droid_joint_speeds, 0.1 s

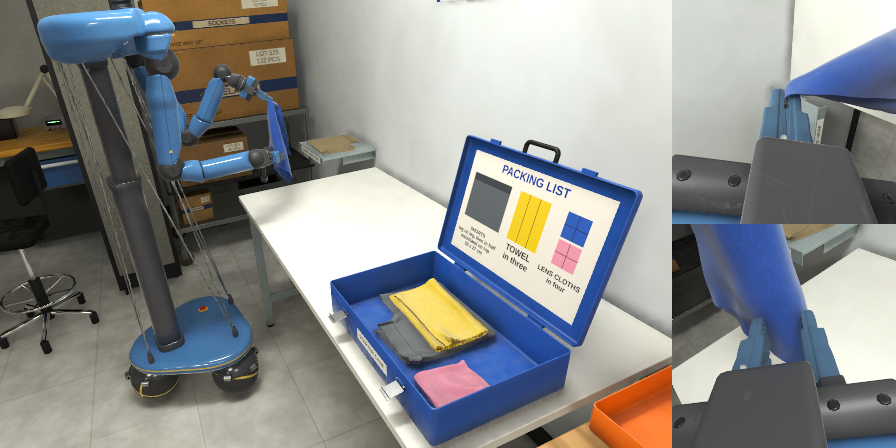R joints 5 -13 105 68 -50 -79, 509 -94 249, 71 65 -27, 69 -72 8, 30. L joints -28 15 134 -5 -94 -87, 539 -2 482, 76 -30 -57, -53 21 -82, 2. Torso joints 836. Base. Camera -254 -1943 850, 44 79 -43, 86 -51 -7

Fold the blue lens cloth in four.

[0.00, 0.00, 0.00, 0.00, 0.00, 0.00, 0.68, 0.00, 0.00, 0.00, 0.00, 0.00, 0.00, 0.96, 0.000, 0.000, 0.000, 0.00]
